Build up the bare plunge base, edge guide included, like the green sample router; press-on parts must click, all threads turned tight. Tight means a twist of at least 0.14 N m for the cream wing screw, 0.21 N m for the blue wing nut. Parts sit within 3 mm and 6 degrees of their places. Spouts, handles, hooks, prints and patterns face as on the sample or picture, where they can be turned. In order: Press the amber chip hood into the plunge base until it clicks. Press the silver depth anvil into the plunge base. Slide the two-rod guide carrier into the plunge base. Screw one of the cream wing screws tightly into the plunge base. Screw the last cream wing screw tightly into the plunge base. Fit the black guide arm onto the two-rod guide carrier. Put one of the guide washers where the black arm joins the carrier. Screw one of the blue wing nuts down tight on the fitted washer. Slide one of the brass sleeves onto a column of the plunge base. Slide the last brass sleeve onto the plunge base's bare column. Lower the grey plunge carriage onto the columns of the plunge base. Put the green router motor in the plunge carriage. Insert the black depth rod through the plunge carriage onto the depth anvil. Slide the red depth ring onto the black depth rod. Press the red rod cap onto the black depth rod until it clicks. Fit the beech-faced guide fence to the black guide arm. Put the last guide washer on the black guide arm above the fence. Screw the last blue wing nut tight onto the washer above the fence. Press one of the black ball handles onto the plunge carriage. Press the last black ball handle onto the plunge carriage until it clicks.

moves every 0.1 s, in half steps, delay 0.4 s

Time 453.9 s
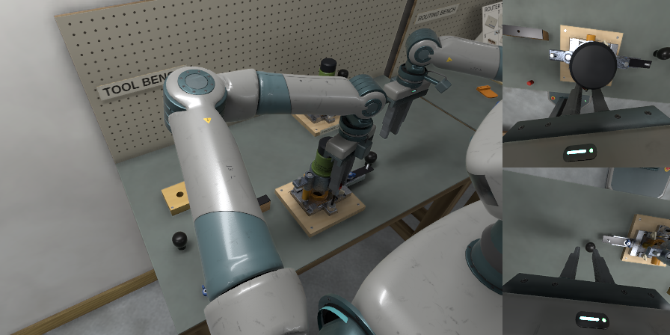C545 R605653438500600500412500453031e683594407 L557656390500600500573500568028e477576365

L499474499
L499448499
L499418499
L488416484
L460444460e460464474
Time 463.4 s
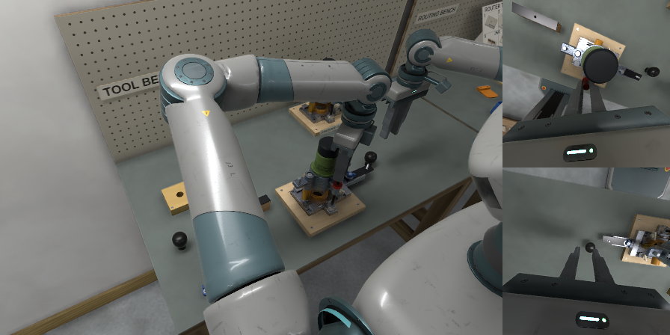C545 R605653438500600499412500453031e683594407 L557647390500600500553500585016e477570363

L499500496
hold
hold
L499496496
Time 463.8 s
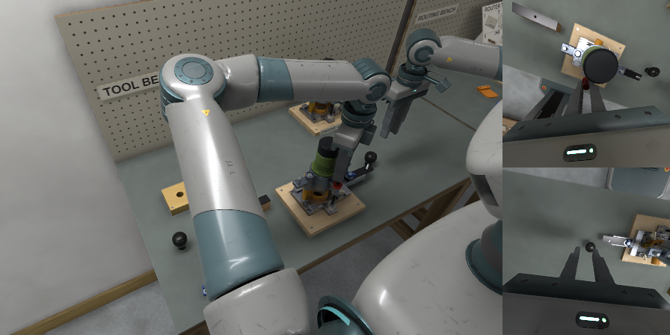C545 R605653438500600500412500453031e683594407 L557647390500600500553500585019e477569363

L500484497
L500464497
R497484497 L499434499
R495464494500502500500 L497404497
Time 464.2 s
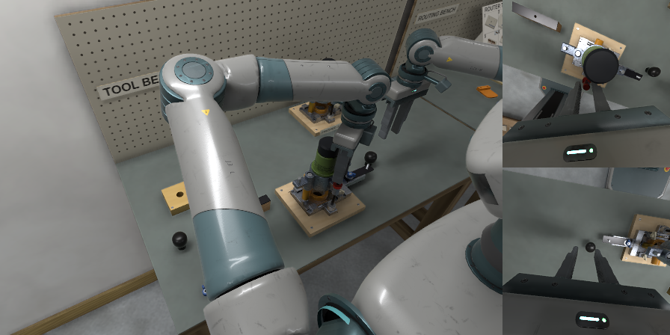C545 R605653438500600499412499453041e683594407 L557647390500600500553500585026e477569363

R482436489500508500500 L488390492
R465412483500514500500 L472388485e483440470
R440402471500524500500 L439416472
R419402460501532499500 L405454460
